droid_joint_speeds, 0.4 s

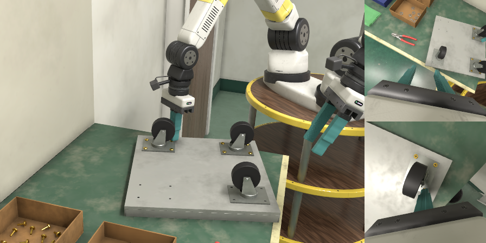R joints -24 46 -16 103 4 31 2, 607 -42 49, 5 1 -100, 12 -99 0, 0. L joints 98 43 83 108 -41 51 -33, 517 435 228, 36 -20 -91, -48 -88 0, 56. Camera 1245 1061 655, -47 -79 -40, -87 49 6

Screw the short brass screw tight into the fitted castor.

[0.25, -0.05, 0.29, -0.01, -0.32, 0.02, -0.77, 0.85, 0.01, 0.00, 0.01, 0.01, 0.00, 0.00, 0.00, 0.49]
